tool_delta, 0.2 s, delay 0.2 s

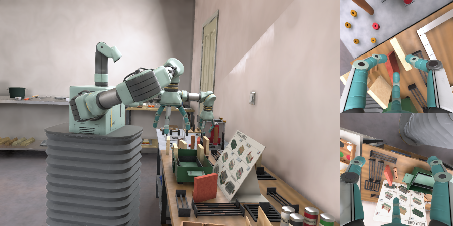R 9 207 1199, 0 100 0, 16 0 99, 142, tips 0 -82 147, 71 41 147, -71 41 147. L 256 356 1982, -3 97 24, 100 0 9, 48, tips 0 32 147, 27 -16 147, -27 -16 147. Base. Camera 517, 1 12 99, 100 -4 0

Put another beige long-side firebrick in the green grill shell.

R500500500 L506507503500501500499t500500500i499500499m500500500
